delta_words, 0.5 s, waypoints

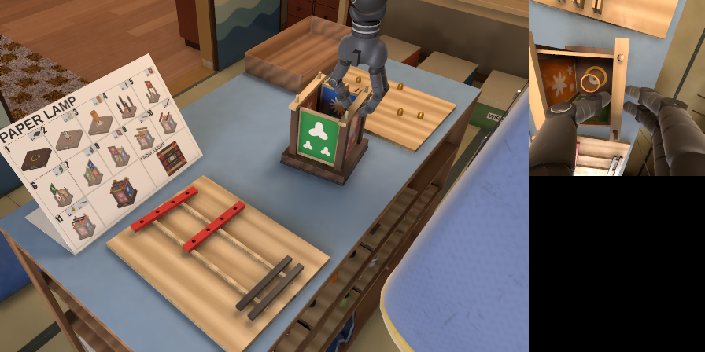R 225 601 917, 3 100 -2, 87 -4 -50, 22, tips 0 -22 176, 15 22 178, -15 22 178. Base. Camera 797, 0 68 74, 100 0 0

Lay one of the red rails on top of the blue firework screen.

R left 6 up 44 near 3 open 4t500498500i500501500m500502500 B500500500
